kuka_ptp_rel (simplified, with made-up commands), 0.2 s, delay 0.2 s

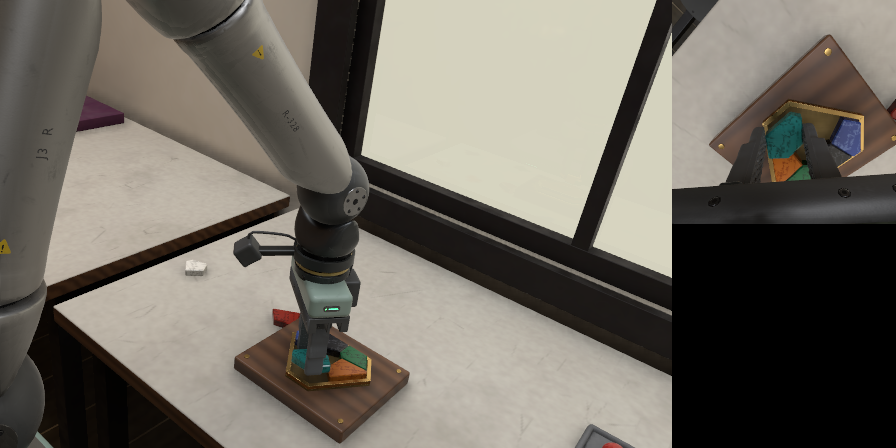R joints 10 10 -1 130 0 40 26, 398 -67 62, 0 0 -100, 60 80 0, 34. Torso joints 437. Camera -86 -412 544, 73 51 -45, 62 -78 13

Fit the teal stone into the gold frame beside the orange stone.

PTP_REL {A1 -0.07, A2 0.45, A3 -0.08, A4 0.27, A5 0.01, A6 -0.72, A7 0.38}
GRIP(28.7)
